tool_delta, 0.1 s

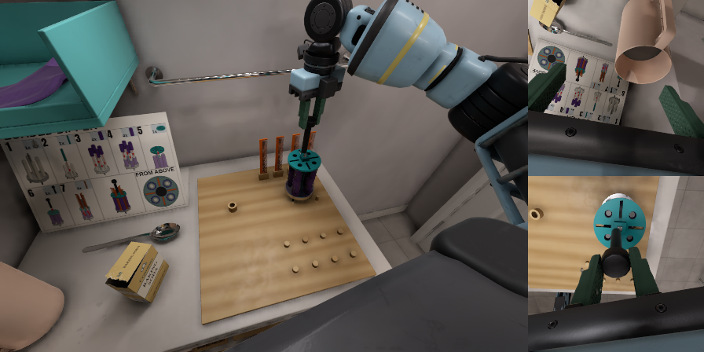R 113 267 457, 0 100 1, 87 0 49, 30. L -421 199 36, -16 90 39, -93 -1 -37, 110. Base. Camera 560, 0 71 70, 100 0 0

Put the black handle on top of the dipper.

R499505502500500500495 L500500500 B500500500
